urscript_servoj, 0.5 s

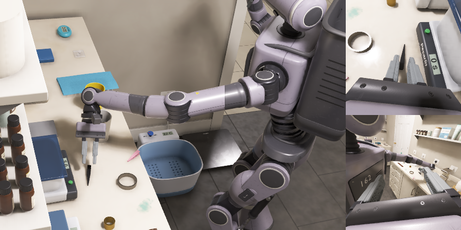R joints 50 33 -6 122 -53 76 -38, 303 -112 391, -19 98 -7, 92 20 33, 94. L joints 78 47 -87 41 -130 98 115, 474 626 47, -34 59 -73, 87 50 0, 22. Torso joints 375. Camera -231 1797 1374, 27 -73 -63, -89 -44 12
servoj([0.8668, 0.5809, -0.1077, 2.1277, -0.9310, 1.3196, -0.6698]) # right
rq_move(0) # right
servoj([1.3575, 0.8151, -1.5160, 0.7142, -2.2725, 1.7110, 2.0007]) # left
rq_move(194) # left
set_torso([0.375])

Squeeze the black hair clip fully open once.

servoj([1.3383, 0.8020, -1.5159, 0.6896, -2.2705, 1.6876, 2.0041]) # left
rq_move(255) # left
